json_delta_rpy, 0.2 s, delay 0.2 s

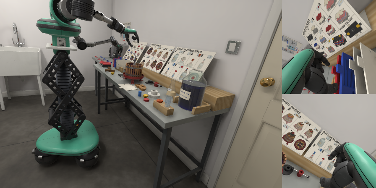R 466 -258 1147, 51 0 -86, 86 0 51, 32, tips 15 14 124, 15 79 125, 6 44 74, -10 40 66, -22 39 59. L 615 416 993, 13 42 -90, -88 -37 -30, 32, tips 14 -14 124, 15 -79 125, 6 -43 74, -10 -40 66, -21 -39 59. Base. Camera -87 -1326 1184, 49 80 -35, 87 -49 10

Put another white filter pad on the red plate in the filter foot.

{"left": {"position": {"x": 11.4, "y": -17.1, "z": -6.4}, "rotation": {"roll": 6.2, "pitch": 7.0, "yaw": -5.0}}}
